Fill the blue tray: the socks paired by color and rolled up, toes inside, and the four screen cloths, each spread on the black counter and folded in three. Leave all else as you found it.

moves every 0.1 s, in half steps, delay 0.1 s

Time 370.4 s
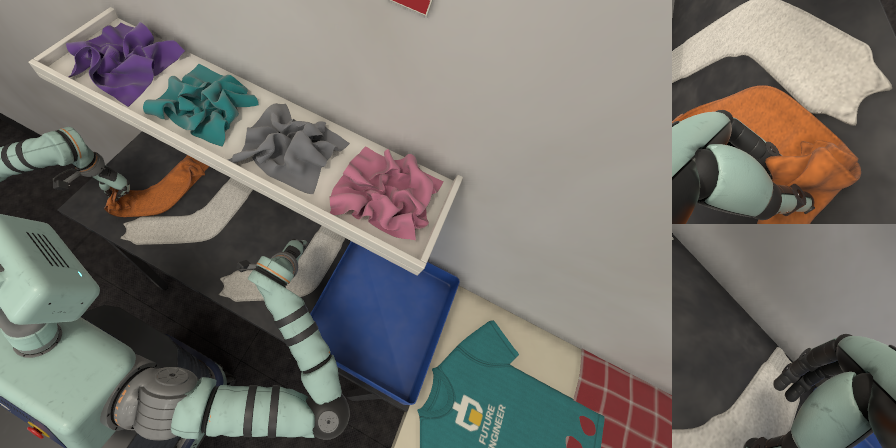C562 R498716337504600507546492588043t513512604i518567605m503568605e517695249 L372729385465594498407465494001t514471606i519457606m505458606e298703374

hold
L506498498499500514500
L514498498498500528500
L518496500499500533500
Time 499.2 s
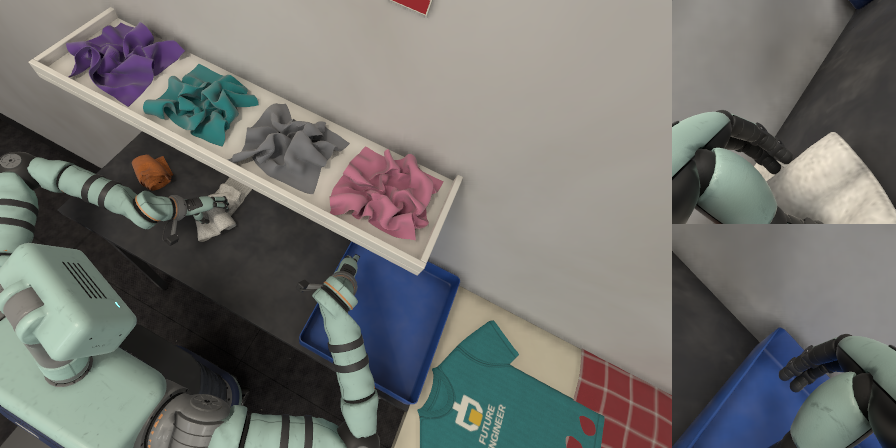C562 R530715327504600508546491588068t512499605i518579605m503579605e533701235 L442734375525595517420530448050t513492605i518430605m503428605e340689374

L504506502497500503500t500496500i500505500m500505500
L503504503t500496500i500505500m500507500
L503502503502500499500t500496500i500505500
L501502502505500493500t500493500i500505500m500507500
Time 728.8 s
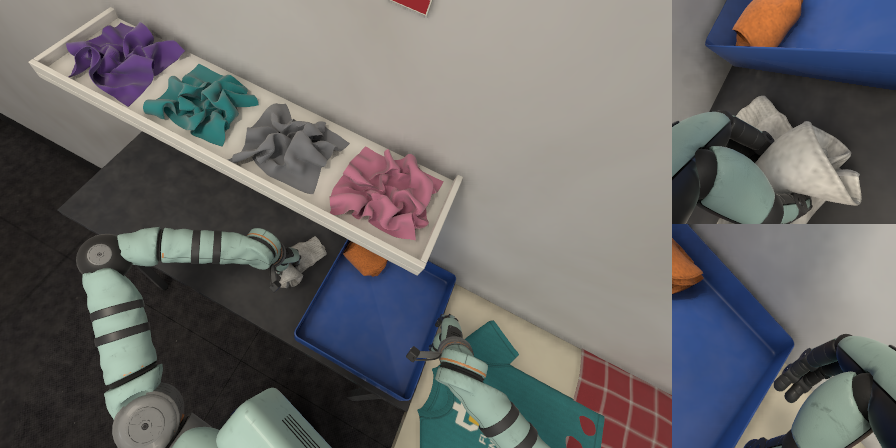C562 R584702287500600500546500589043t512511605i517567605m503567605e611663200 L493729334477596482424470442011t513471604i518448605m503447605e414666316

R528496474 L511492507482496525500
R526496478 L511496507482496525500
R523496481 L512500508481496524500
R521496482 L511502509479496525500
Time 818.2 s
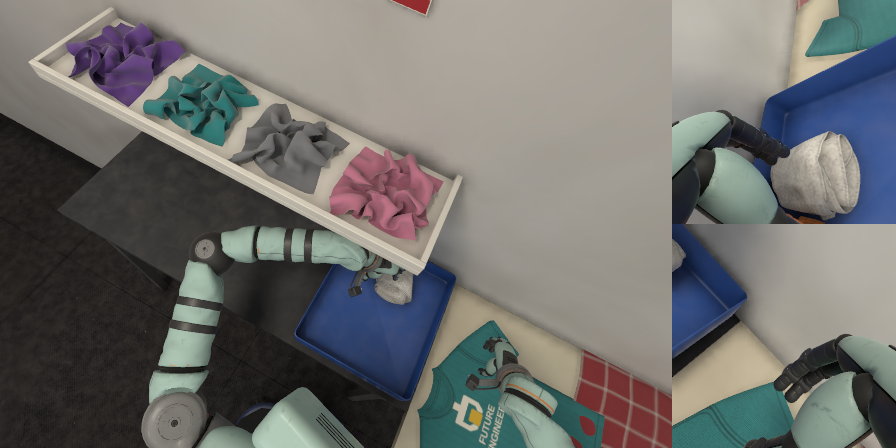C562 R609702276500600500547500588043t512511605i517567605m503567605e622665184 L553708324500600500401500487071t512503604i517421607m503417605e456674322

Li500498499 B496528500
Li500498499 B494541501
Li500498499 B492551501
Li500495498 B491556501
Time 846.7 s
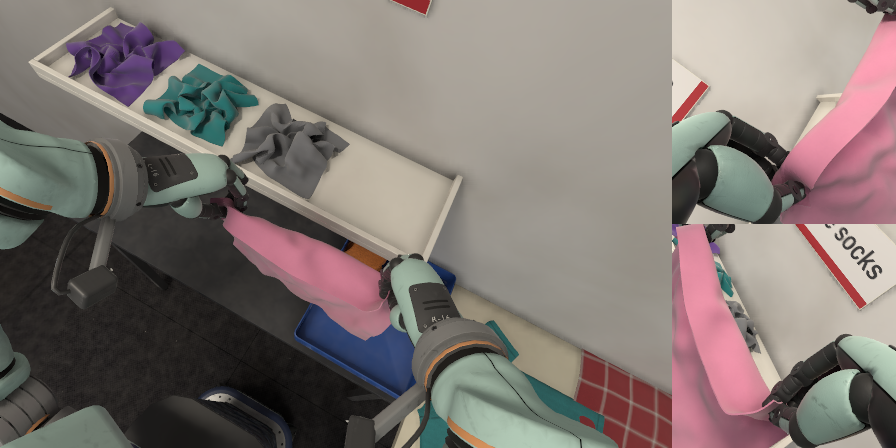C562 R524588278500598521493479598000t510541601i517543604m502548605e560605211 L479588302518598512421522442000t514463602i520452605m504454603e394593296

R500498497500500503500
Li497518491
L499498498
hold
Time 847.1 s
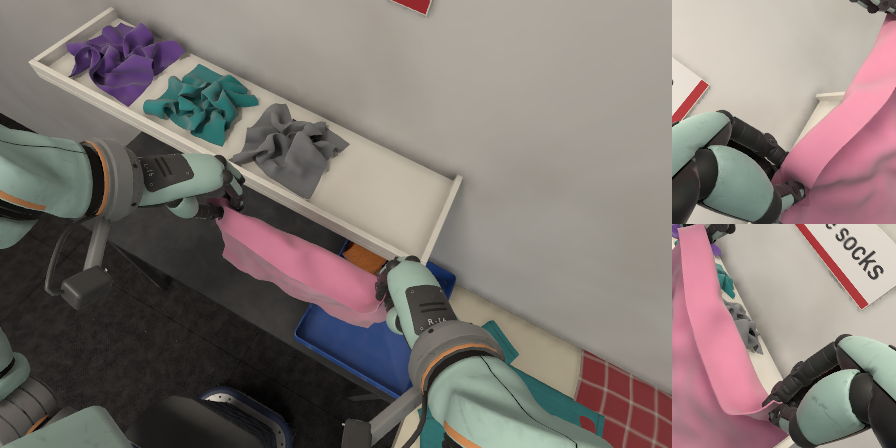C562 R524588278498598521493479598000t510541601i517543604m502548605e560605211 L479588302517598512421521442000t513462602i517452605m504454603e393593296

Li499519491
R496496498
hold
hold
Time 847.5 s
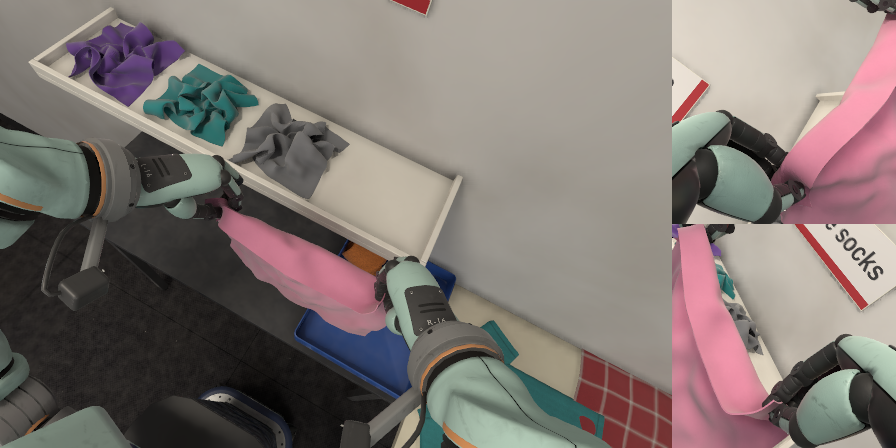C562 R524588278498598521493479598000t510541601i517543604m502548605e560605211 L478588302517598512421521442000t514462602i520452605m504454603e393593296

hold
Lt502478488
hold
hold
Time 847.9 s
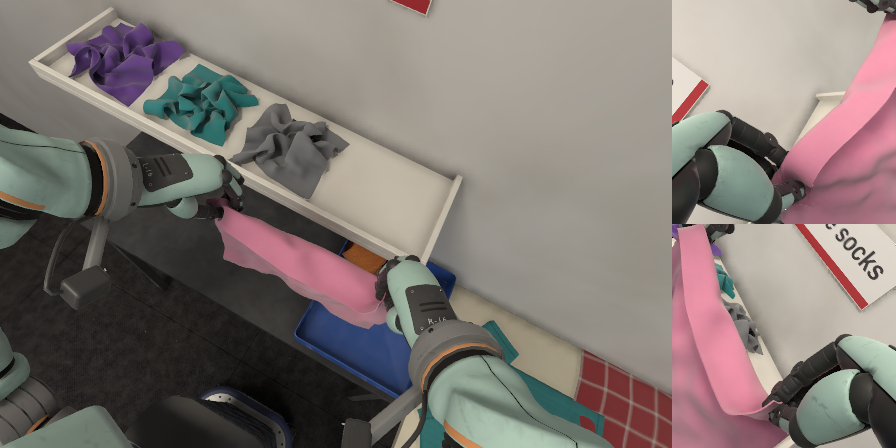C562 R524588278498598521493479598000t510541601i517543604m502548605e560605211 L479588302517598512421521442000t514462602i520452605m504454603e393593296

hold
Lm500506497
hold
hold
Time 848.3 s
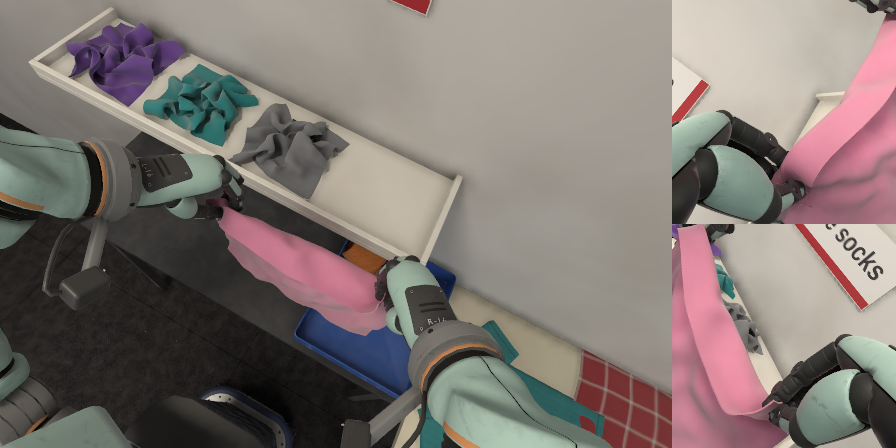C562 R524588278498598521493479598000t510541601i517543604m502548605e560605211 L479588302517598512421521442000t514462602i520452605m504455603e393593296

hold
hold
hold
hold
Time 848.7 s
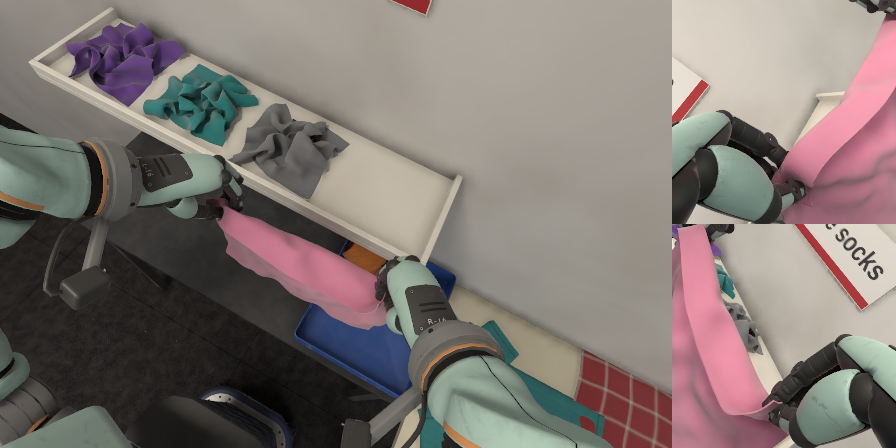C562 R524588278498598521493479598000t510541601i517543604m502548605e560605211 L479588302517598512421521442000t514462602i520452605m503455603e393593296

hold
hold
hold
hold
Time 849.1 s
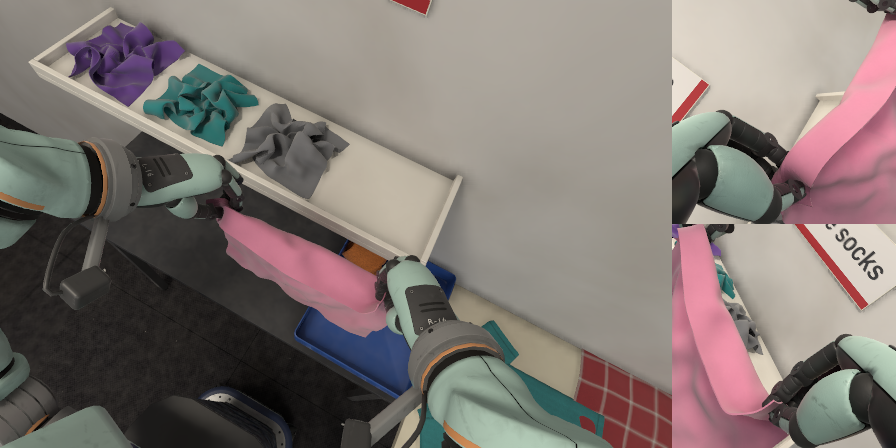C562 R524588278498598521493479598000t510541601i517543604m502548605e560605211 L479588302517598512421521442000t514462602i520452605m503455603e393593296

hold
hold
hold
hold
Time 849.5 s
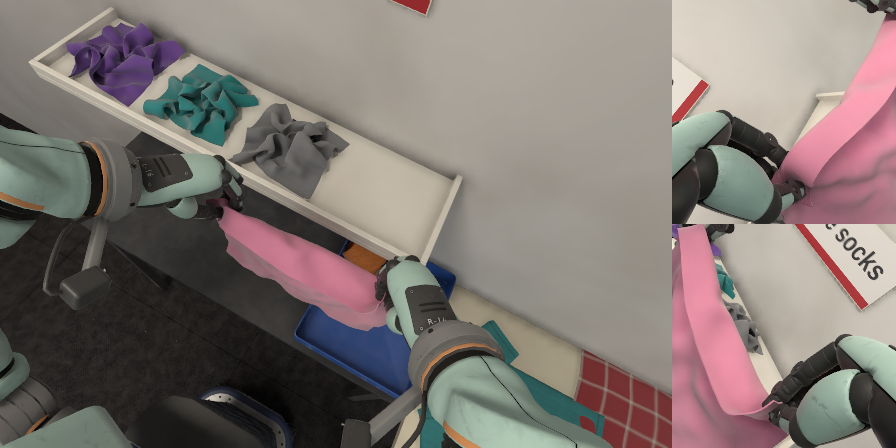C562 R524588278498598521493479598000t510541601i517543604m502548605e560605211 L479588302517598512421521442000t514462602i520452605m503455603e393593296

hold
hold
hold
hold
hold
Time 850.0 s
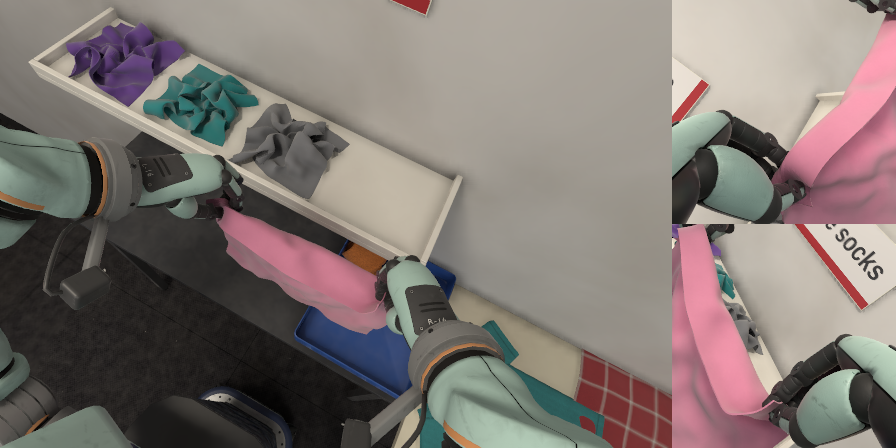C562 R524588278498598521493479598000t510541601i517543604m502548605e560605211 L479588302517598512421521442000t514462602i520452605m503455603e393593296

hold
hold
hold
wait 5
B499507500
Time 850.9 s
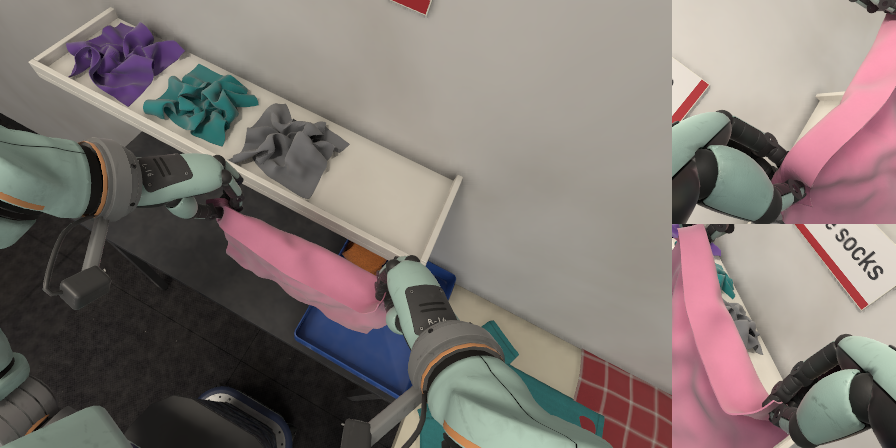C562 R524588278498598521493479598000t510541601i517543604m502548605e560605211 L479588302517598512421521442000t514462602i520452605m503455603e393593296

B497521499
B494535499
R474492506500500497500 B492545499
B492548499
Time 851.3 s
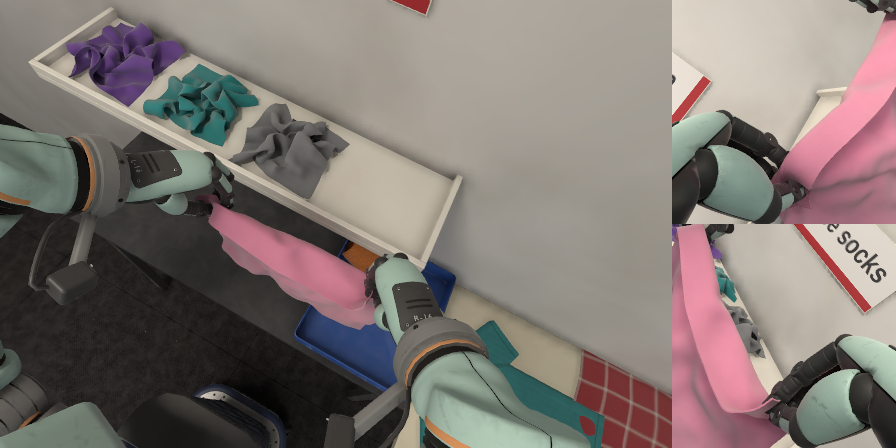C562 R519588279497598521493479598000t510541601i517543604m502548605e551605214 L473588303516598512421520443000t514462602i520452605m503455603e385593299

B493543498
B495531499
B498516500
hold
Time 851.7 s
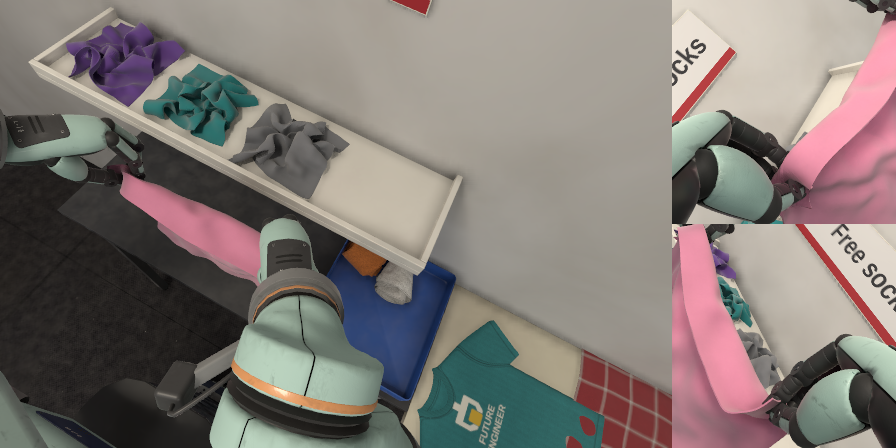C562 R495587287500598521493479598000t510541601i517543604m502548605e534605218 L450588311519598511421522443000t514462602i520452605m503455603e368593305

hold
hold
hold
hold
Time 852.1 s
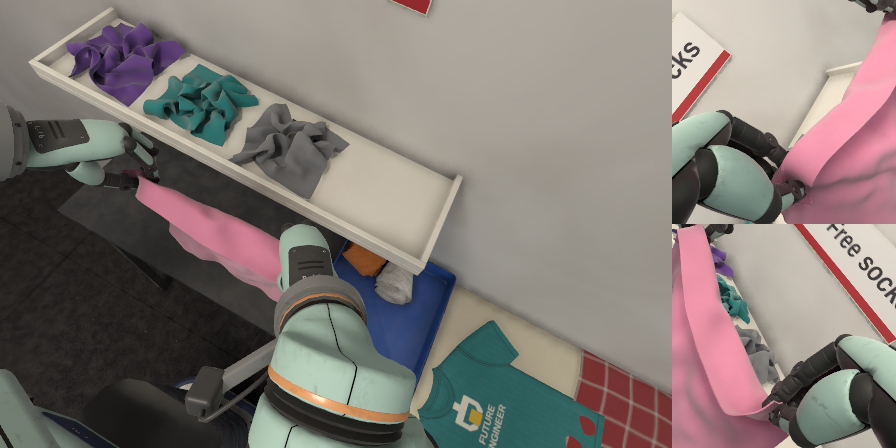C562 R500588286498598521494479598000t510541601i517543604m502548605e533605219 L455588310517598512421521443000t514462602i520452605m503455603e368593305

hold
hold
hold
hold
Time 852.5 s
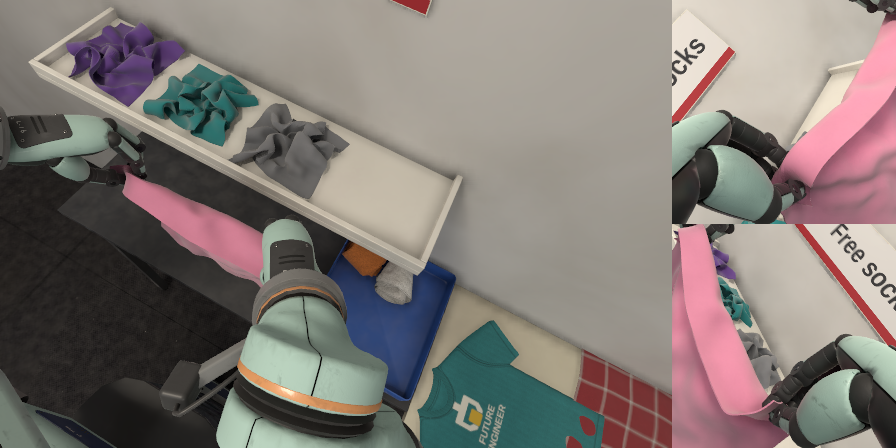C562 R497588287499598521493479598000t510541601i517543604m502548605e533605219 L452588311518598512421521443000t514462602i520452605m503455603e367593305

hold
hold
hold
hold
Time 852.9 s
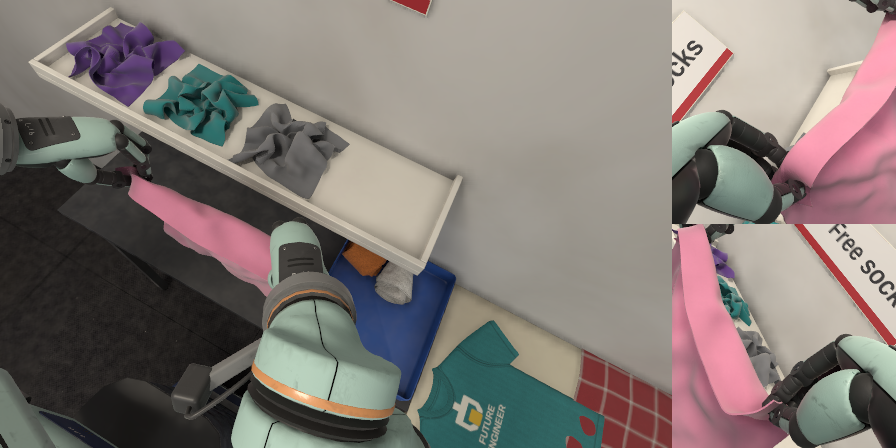C562 R498588286499598521493479598000t510541601i517543604m502548605e533605219 L453588310517598512421521443000t514462602i520452605m503455603e367593305

hold
hold
hold
hold
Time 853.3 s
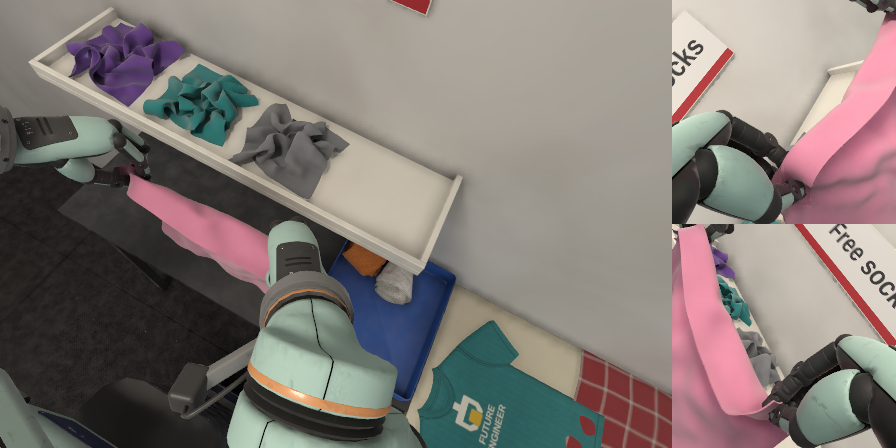C562 R498588286499598521493479598000t510541601i517543604m502548605e533605219 L453588310517598512421521443000t514462602i520452605m503455603e367593305

hold
hold
hold
hold
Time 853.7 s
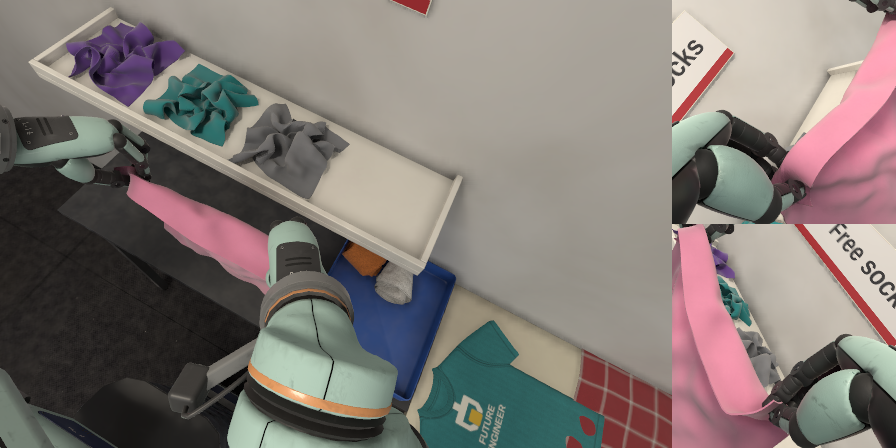C562 R498588286499598521493479598000t510541601i517543604m502548605e533605219 L453588310517598512421521443000t514462602i520452605m503455603e367593305

hold
hold
hold
hold
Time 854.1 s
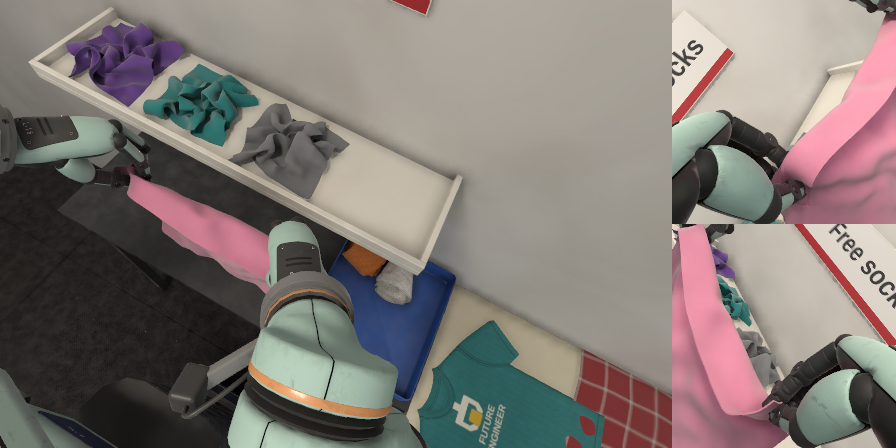C562 R498588286499598521493479598000t510541601i517543604m502548605e533605219 L453588310517598512421521443000t514462602i520452605m503455603e367593305

hold
hold
hold
hold
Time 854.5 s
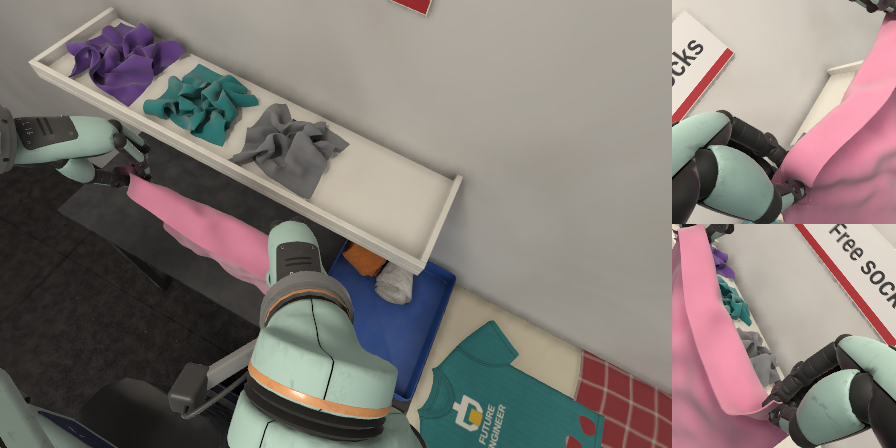C562 R498588286499598521493479598000t510541601i517543604m502548605e533605219 L453588310517598512421521443000t514462602i520452605m503455603e367593305

hold
hold
hold
hold
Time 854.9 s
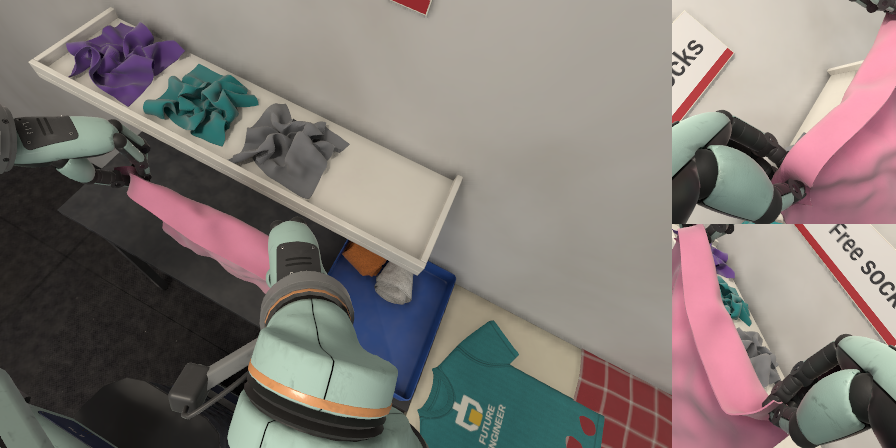C562 R498588286499598521493479598000t510541601i517543604m502548605e533605219 L453588310517598512421521443000t514462602i520452605m503455603e367593305

hold
hold
hold
hold
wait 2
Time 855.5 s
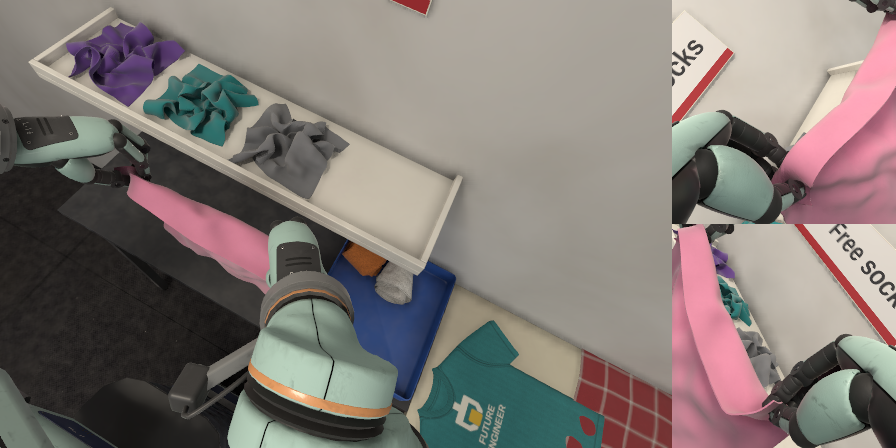C562 R498588286499598521493479598000t510541601i517543604m502548605e533605219 L453588310517598512421521443000t514462602i520452605m503455603e367593305

hold
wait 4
R490534501494500500500 L490534501498500504500
R484572503492502499500 L484572503495500507500
R481584505489502499500 L481584505494500508500
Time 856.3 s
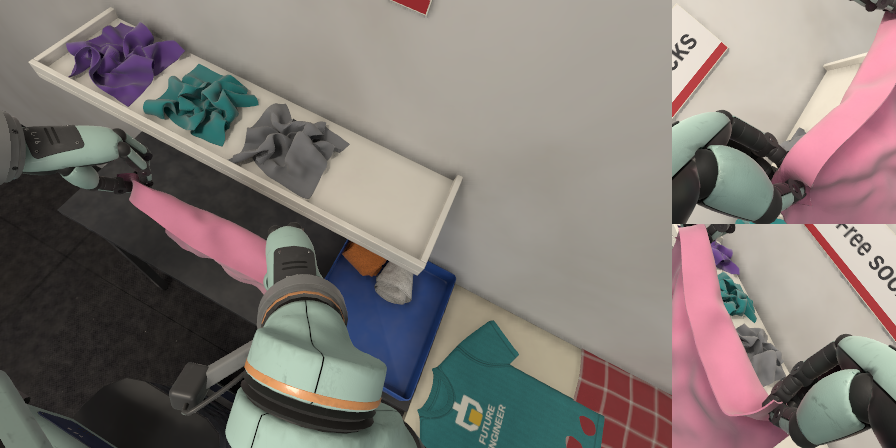C562 R497594286499598519494481598000t510541601i517543604m502548605e534606219 L452594310515598511420519443000t514462602i520452605m503455603e366594306

R481582505487502500500 L483582504493500511500
R481582505487502500500 L481580503493500511500
R481582503489500499500 L483582501492498509500
R483582501490500501500 L483582501492498509500
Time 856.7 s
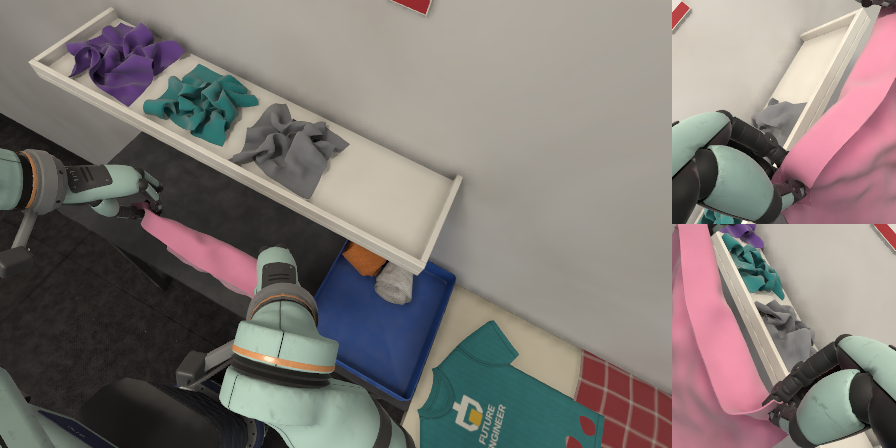C562 R492615288500600509495491599000t510541601i517543604m502548605e539613218 L447615312508600506420510441000t514462602i520452605m503455603e358602313

R483582504490502501500 L483582504493500511500
R483582504487502500500 L483582504493500511500
R483582504487502500500 L484582503492500509500
R484580503489500499500 L486580502494500508500
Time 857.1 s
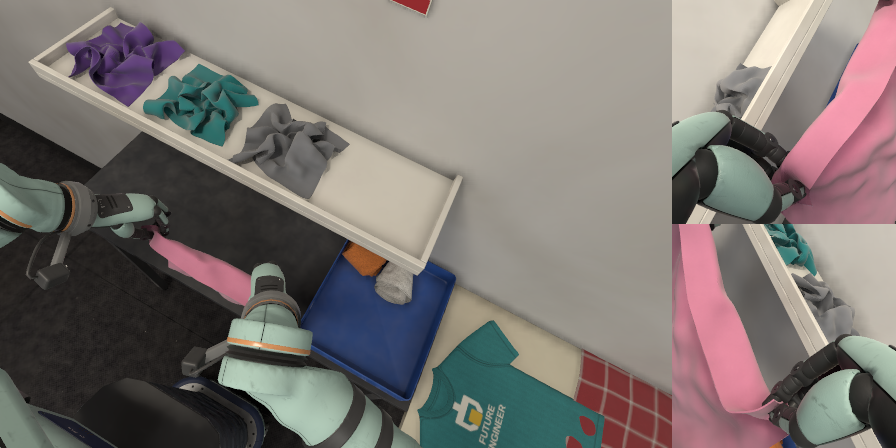C562 R489634289500600501496499600000t510541601i517543604m502548605e542618220 L444634313501600500419501441000t514462602i520452605m503455603e354608317

R486578502492500499500 L486578502494500508500
R488578502492500499500 L488576502494500508500
R488578502490500501500 L488576502495500507500
R487578503490500501500 L488578502495500507500
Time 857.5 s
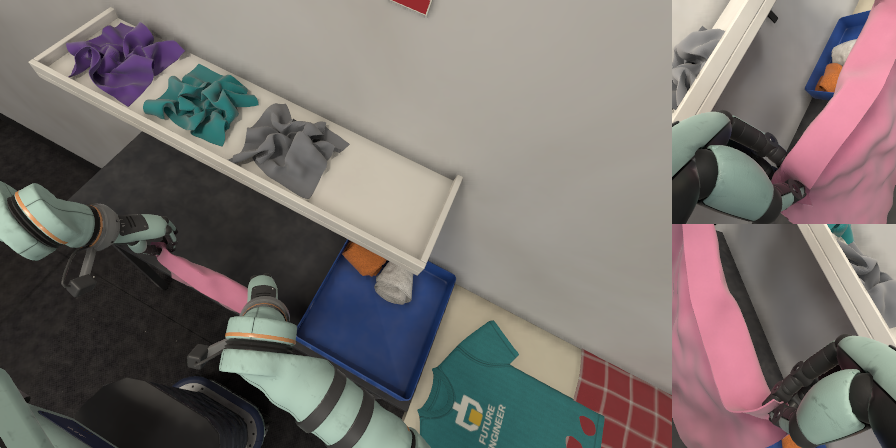C562 R486653289500600493496507600000t510541601i518543604m502548605e544624223 L441652313495600496420494441000t514462602i520452605m503455603e352615320

R487576503492500499500 L488578502494500508500
R488576502492500499500 L488578502495500509500
R487578500492500499500e506540529 L488578502496500508500
R487578500492500499500e503544534 L488576502495500507500
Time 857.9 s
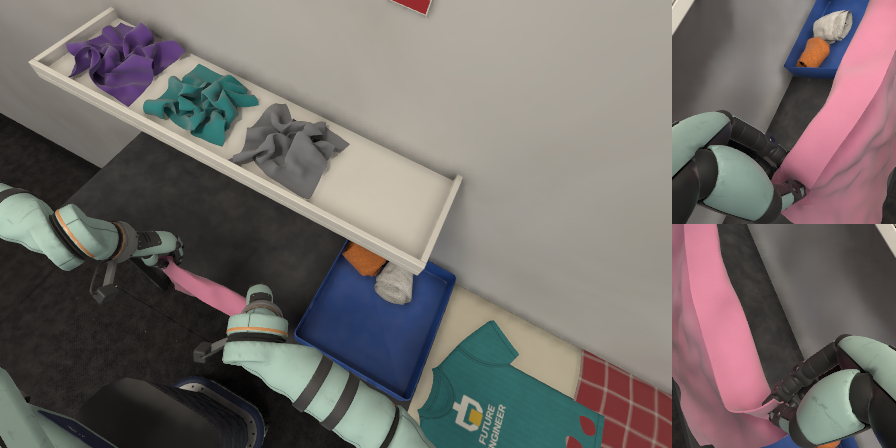C562 R484670290500599487496513599000t510541601i518543604m502548605e545631229 L439670314489599492420487441000t514462602i520452605m503455603e353621324

R488576502492500499500 L490576501495500507500
R494568502 L494568502
R500558503 L500558503498500501500
R501552504 L503552503
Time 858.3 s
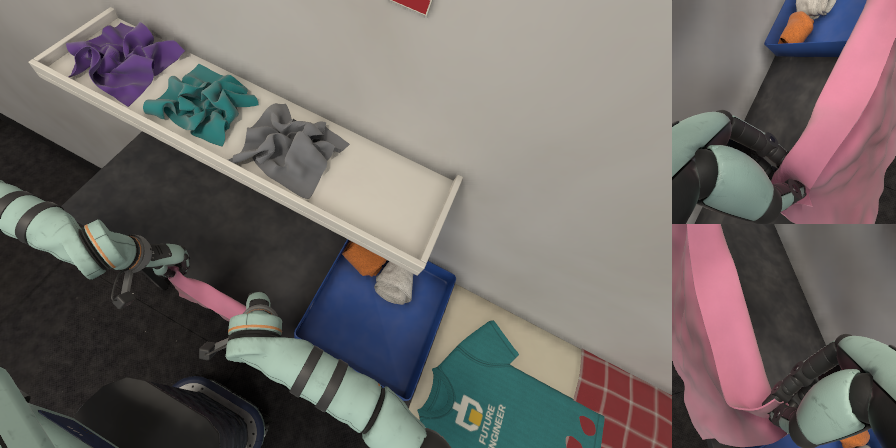C562 R482686291501598483496517598000t510541601i518543604m502548605e545640234 L437686315486598490421482442000t514462602i520452605m503455603e354629328

R505552506 L504550507502500499500
R514548522503500500500 L512548524505500496500
R521544540508500501500 L521544540505500493500
R526542549510500499500 L523542549505500493500
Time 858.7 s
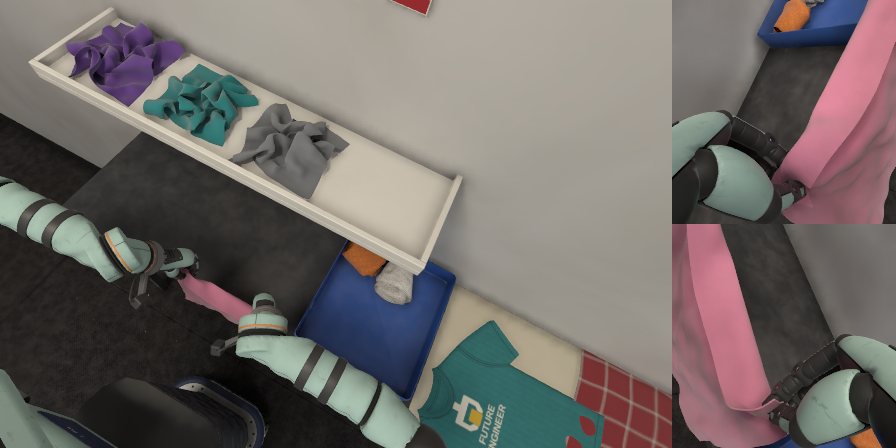C562 R485696295500599484496516599000t510541601i518543604m502548605e546646235 L440696319487599491420484442000t514462602i520452605m503455603e356635330

R528542549510500499500 L524542550506500492500
R527542548511500501500 L526542549506500492500
R527540548511500501500 L526540549506500492500
R526536546510500499500 L526536549506500492500
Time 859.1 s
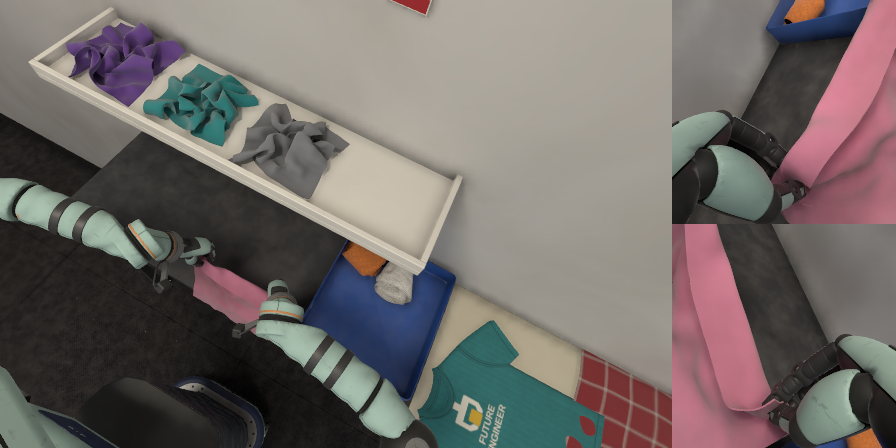C562 R491706307500600491496509599000t510541601i518543604m502548605e546656236 L446706330492600494420490441000t514462602i520452605m503455603e358644332

R526532546507500499500 L524532548505500493500
R526532546507500499500 L523530546503500495500
R523530546 L523532546503500495500e522526505
R525530545506500500500 L523532546505500496500
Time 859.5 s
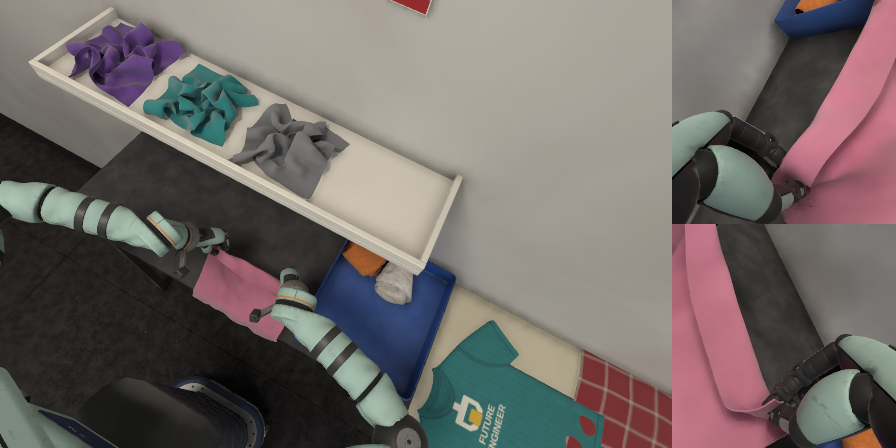C562 R496715317500600495496505600000t510541601i518543604m502548605e545664238 L451715341496600497419495441000t514462602i520452605m503455603e361651334

R526530546507500499500 L525530545506500495500
R526530546507502499500 L526528546505500493500
R525528545 L523528546503498495500
R521524540504500499500 L521524540
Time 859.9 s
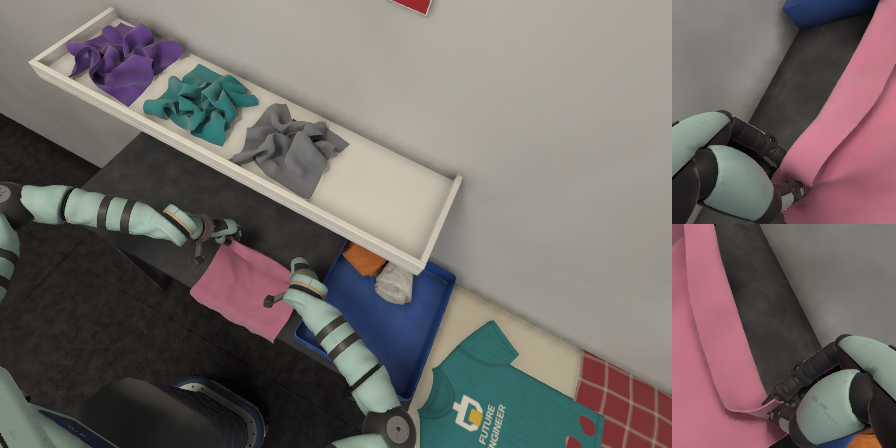C562 R503723329500600498496502600000t510541601i518543604m502548605e541671242 L457723353499600499419499441000t514462602i520452605m503455603e367658335

R518520537 L520520536
R518516534 L518516534
R517516533 L518516534
R517516533 L517516533
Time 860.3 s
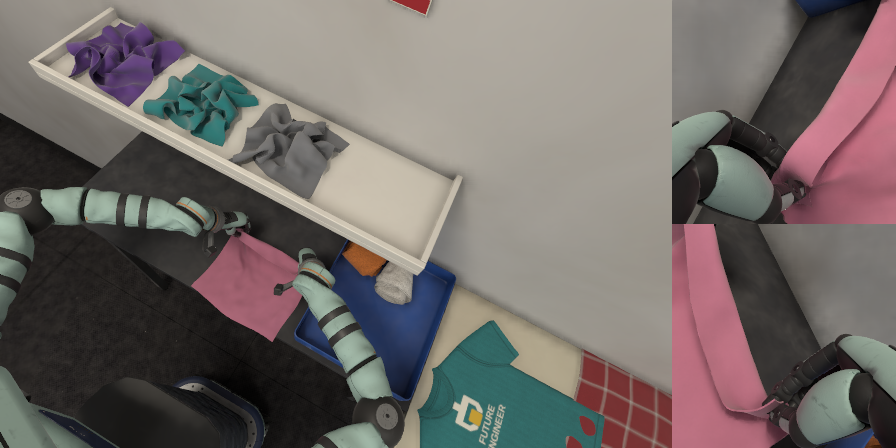C562 R507728337500600499496501600000t510541601i518543604m502548605e537674247 L462728361499600499419499441000t514462602i520452605m503455603e373662335

R520516533 L517516533
R518516534 L517516533
R516516531 L516516531
R509508516 L510508518
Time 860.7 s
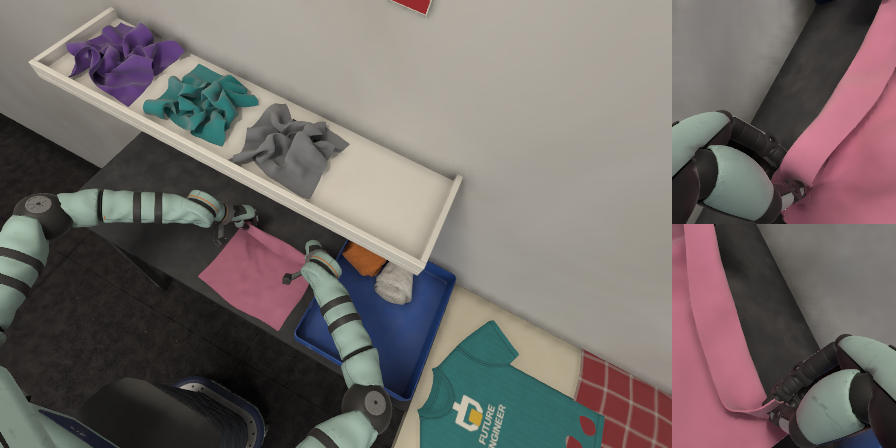C562 R511733345500600499496501600000t510541601i518543604m502548605e533677252 L465733369500600499420499441000t514462602i520452605m503455603e379666334

L503500503
hold
hold
hold
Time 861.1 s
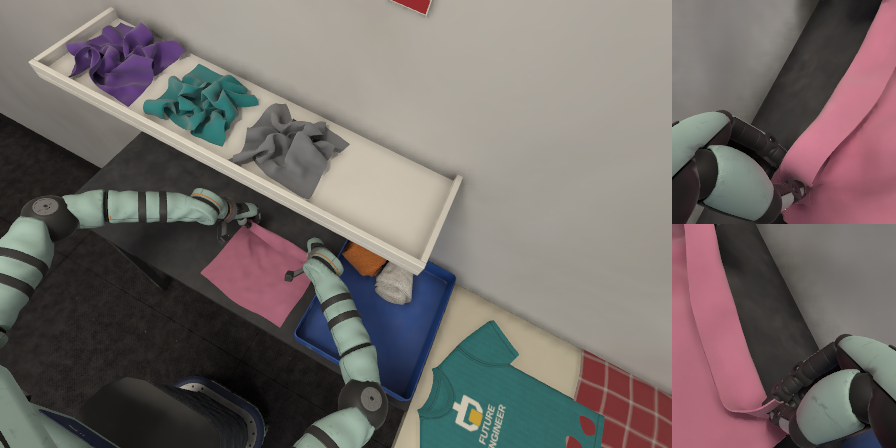C562 R511733345500600500496500600000t510541601i518543604m502548605e532677252 L466733369500600500420500441000t514462602i520452605m503455603e380667334

R501506502 L500504500
R504512505t506519490 L501510504
R505506506t505512494i499489495m502493497 L502508509t501485493i497514494m500503499
R508498506t503499501i500499499m502498499 L502500509t499499499i498504498m500498501
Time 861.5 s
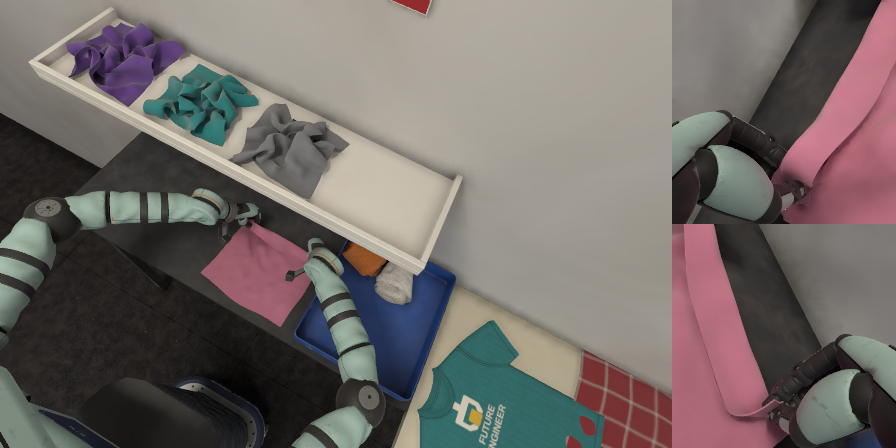C562 R512735346500600500496500600000t510541601i518543604m502548605e531678252 L466735371500600500420500441000t514462602i520452605m503455603e380668334

R506496508t503484503i500511501m501506500 L502496509t499514502i499492500m500489502
R506496508t503487504i500507501m501501500 L503496510t499511502i498497500m500494502
R506496508t504481503i500511500m500507500 L503496510t499517503i498491501m501490502
R509496511t501492501i500504500m500502500 L505496512t499507502i499497501m500497501
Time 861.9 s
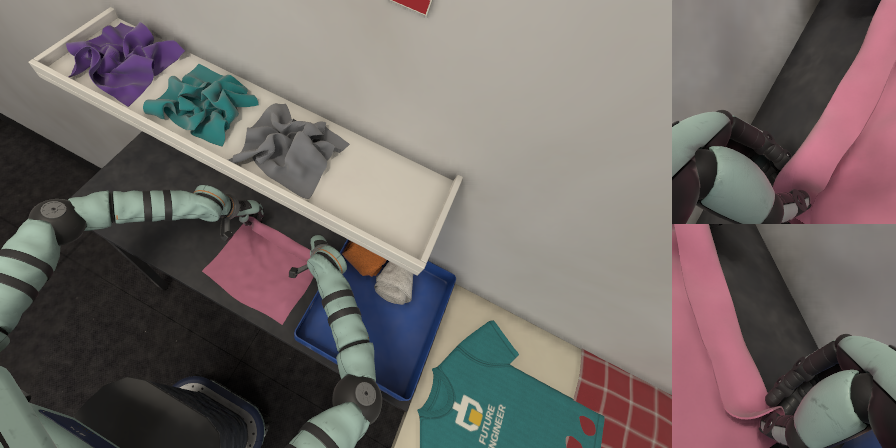C562 R514735349500600500496500600011t513528604i518551605m504551605e530678254 L467735374500600500420500441013t513473604i518448605m503447605e383669333

R513496515t500492500i500507500m500507500 L507496518t500508500i500493500m500493500
R515494521t499499500i500502500m500502500 L509494526t500501500i500499500m500499500
R519492526t499494500i500507500m500507500 L509494529t500505500i500494500m500494500
R516490523t500498500i500502500m500503500 L508492528t500501500i500499500m500499500
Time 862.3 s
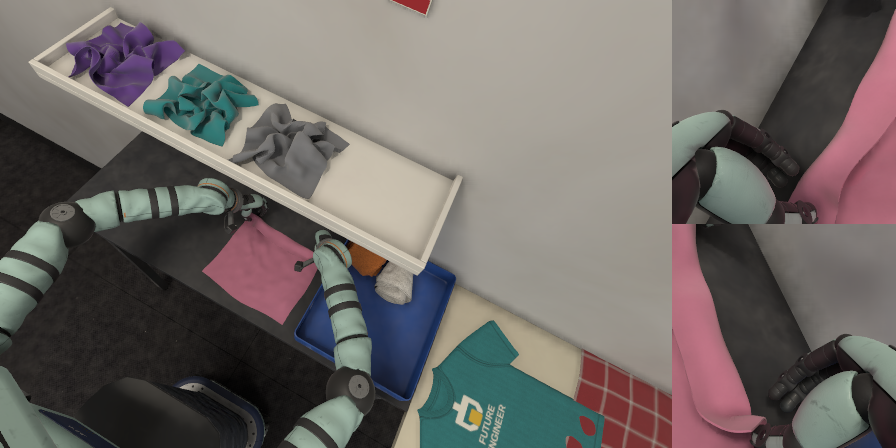C562 R517735353500600500496500600022t513522604i518557605m504556605e527678257 L469735378500600500419500441024t513479605i517443605m503443605e386670333

R511474509t500493500i500507500m500508500 L502474514t500506500i500493500m500493500
R506452495t500498500i500502500m500502500 L493452501t500501500i500499500m500499500e492472506
R504444486t500494500i500506500m500505500 L488442495t500506500i500494500m500494500
R502446480t500498500i500502500m500501500 L484444490t500501500i500499500m500499500
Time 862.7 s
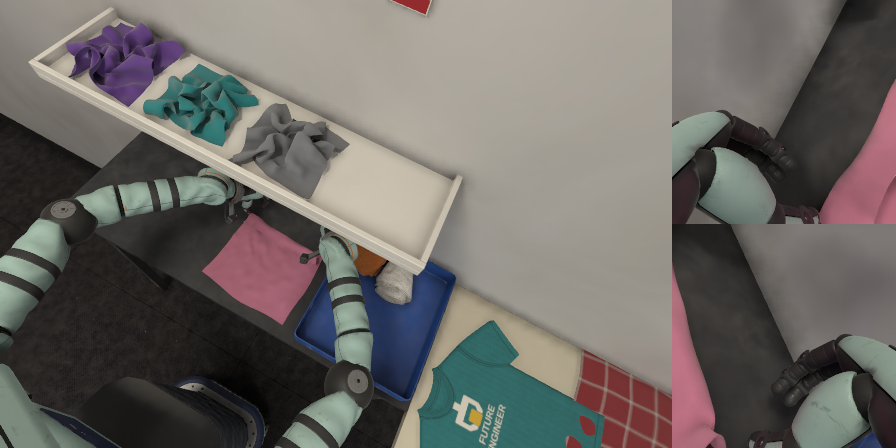C562 R520727355500600500496500600033t513517604i518562605m503562605e527674258 L469727382500600500420500441032t512483605i517438605m503438606e386665333

R489456465497504500500t500496500i500503500m500503500 L477456470497498503500t500504500i500496500m500496500
R478468446493508501500 L467468452495496507500t500501500i500499500m500499500
R473472437490508501500i500502500m500502500e534474469 L462472443494496508500t500503500i500498500m500498500
R472472435488508502500t500498500m500502500e529470473 L463472440494494508500
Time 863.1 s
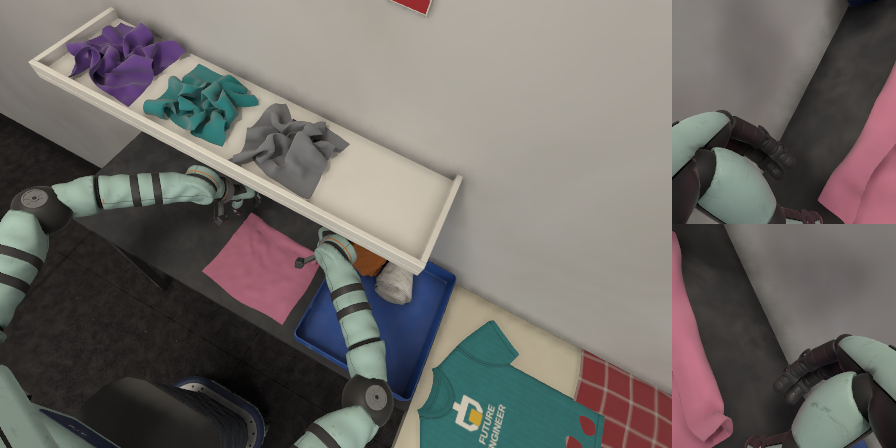C562 R516720345500600496501504600039t512513604i518565605m503565605e535669251 L462719373497600498421496439038t512486605i517435605m503435606e377658335

R472472435488510502500 L463472440494494508500i500498500
R472472435488510502500i500501500 L465472440492496506500m500499500
R473472437488508502500 L464474442491494508500
R473474437488508502500 L463474440492494509500t501501500m500499500e475464495
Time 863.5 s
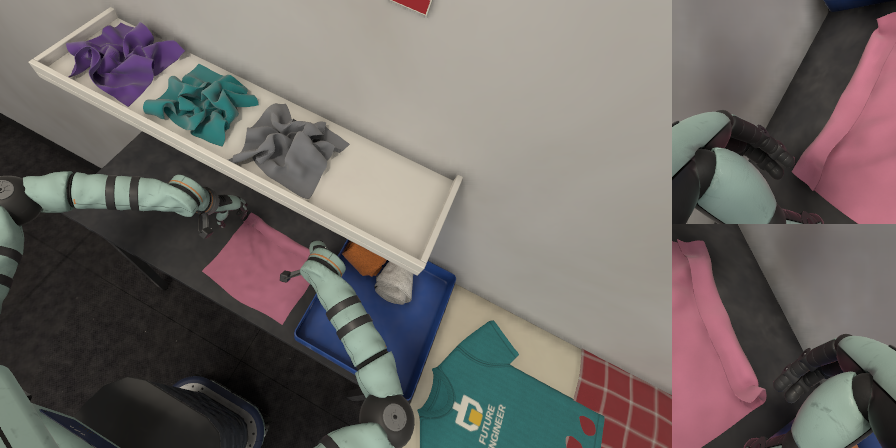C562 R510714331499599489508511599042t512512604i518566605m503567605e541663245 L454714360492599493424489436041t512487605i518433605m503434606e368651335

R473474437490510501500 L463472440492496509500
R474474441490508501500 L466474445494496508500
R483484462 L479486466t500501500
R494494487496502501500 L493494488497498503500
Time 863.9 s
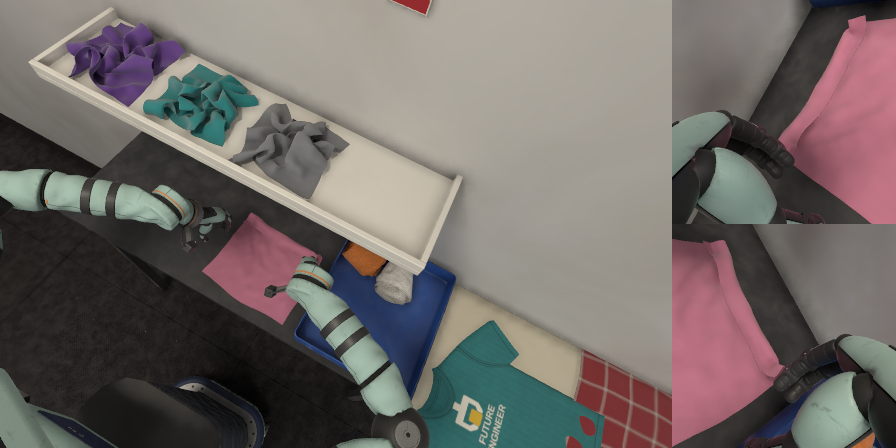C562 R505709319498599484513516598042t512512604i518567605m503567605e544657241 L448709350488599490427484434042t513488605i518433605m503433606e363645334

hold
hold
hold
hold
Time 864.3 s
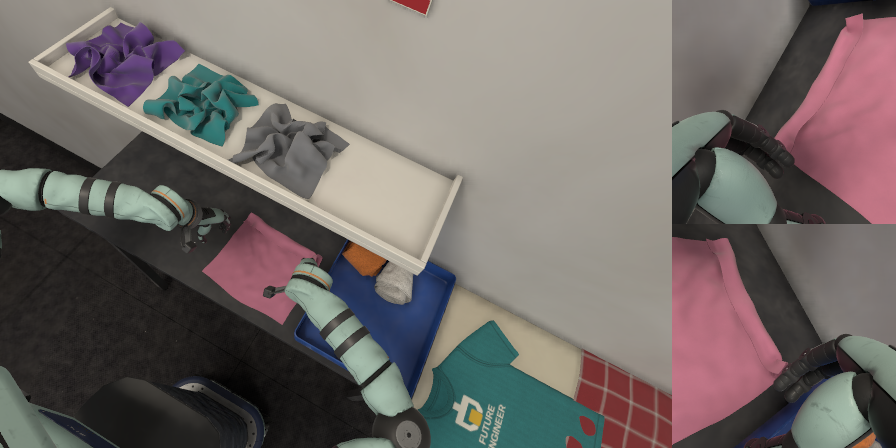C562 R506710319498598483513517598042t512512604i518567605m503567605e544657241 L448710350487598488427483434043t513489605i518433605m503433606e364644334

L499494496
hold
hold
L502498499
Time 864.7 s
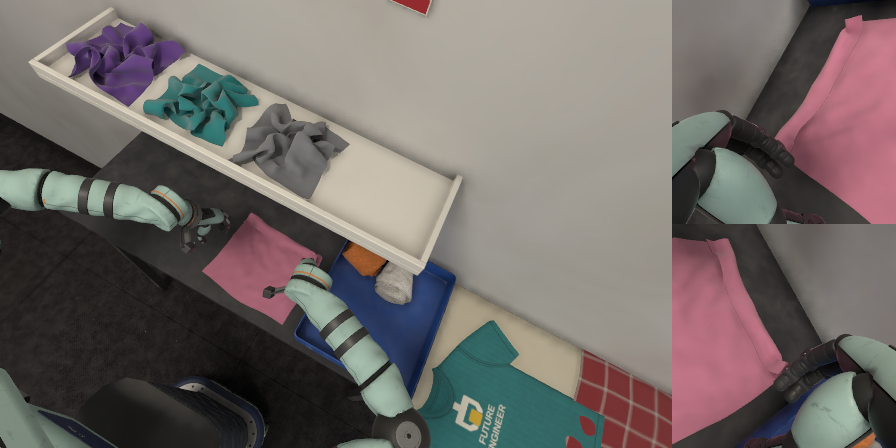C562 R505710319498598483513517598042t512512604i518567605m503567605e544657241 L448709349487598488427483434043t513489605i518433605m503433606e364644334

hold
hold
R497514515507502499500t500501500 L514514507506498495500t500499500i500501500m500501500
R497532534514504498500t501508499i500496500m500498500 L528532518509496489500t500492499i500505499m500503499
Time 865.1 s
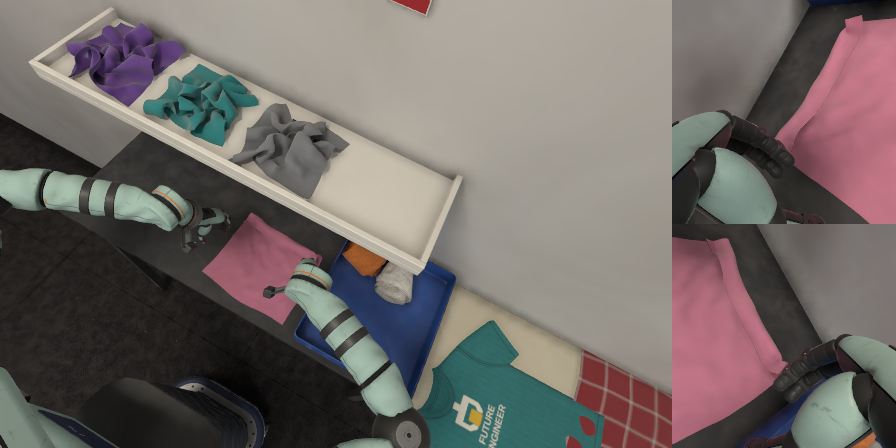C562 R505710320498599484514517598042t512512604i518567605m503567605e544657241 L448710350488599489427483433043t513489605i518433605m503433606e364644334

R496540542516506497500t500503500i500498500 L535540523511494488500t500497500i500502500m500503500
R498542544516506497500t500507500i500493500m500493500 L535542523511494488500t500493500i500507500m500508500
R496542542517506496500t500503500i500491500m500489500 L534540521512494487500i500504500m500505500
R495538541517506496500t500506500i500493500m500488500 L534538521514494488500t500493500i500507500m500507500
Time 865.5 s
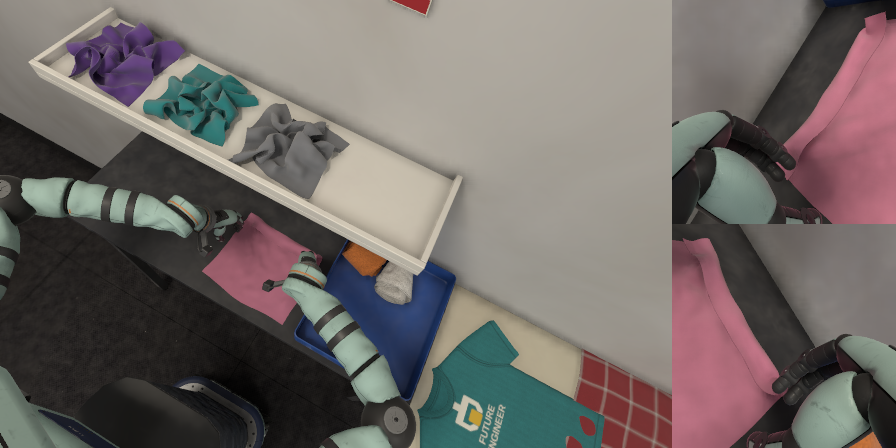C562 R505719330499600494518506598032t513517604i518562605m503563605e541665245 L456719355496600496429494429032t513483605i517438605m503438606e369652335

R497538539517506496500t500510500i500491500m500492500 L534538521514494488500t500490500i500507500m500506500
R498540538517504496500i500496500m500495500 L531540521512494487500t500495500i500504500
R502540530513502497500t500503500i500496500m500497500 L522540520508496491500t500496500i500505500m500506500
R505540522509502498500t500501500m500499500 L514540517506500495500t500497499i500502499m500502499
